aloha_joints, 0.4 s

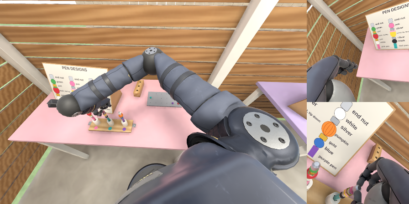R joints 91 5 -102 95 62 -102 129, 512 11 160, 0 0 -100, 77 -64 0, 2, tips 17 35 106, 18 58 108, 6 45 62, -10 42 56, -22 42 51. L joints 102 76 -59 115 87 -99 38, 445 354 442, 0 0 -100, -100 0 0, 96, tips 15 12 123, 21 -106 124, 4 -106 125, -13 -107 122, -28 -104 102. Torso joints 716. Base. Head -34 52. Camera 113 -42 621, 51 -35 -79, -56 -83 0
[1.782, 1.321, -1.032, 2.011, 1.526, -1.720, 0.660, 1.00, 0.015, 0.012, 0.123, 0.021, -0.106, 0.124, 0.004, -0.106, 0.125, -0.013, -0.107, 0.122, -0.028, -0.104, 0.102, 1.587, 0.095, -1.777, 1.662, 1.074, -1.788, 2.259, 0.02, 0.017, 0.035, 0.106, 0.018, 0.058, 0.108, 0.006, 0.045, 0.062, -0.010, 0.042, 0.056, -0.022, 0.042, 0.051, 0.716, 0.000, 0.000, 0.000, -0.595, 0.904]

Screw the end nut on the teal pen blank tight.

[1.791, 1.312, -1.030, 2.003, 1.528, -1.732, 0.659, 1.00, 0.015, 0.012, 0.123, 0.021, -0.106, 0.124, 0.004, -0.106, 0.125, -0.013, -0.107, 0.122, -0.028, -0.104, 0.102, 1.639, 0.204, -1.821, 1.805, 0.984, -1.569, 1.982, 0.07, 0.017, 0.030, 0.107, 0.017, 0.062, 0.108, 0.006, 0.045, 0.063, -0.010, 0.041, 0.056, -0.022, 0.042, 0.051, 0.713, 0.000, 0.000, 0.000, -0.595, 0.904]
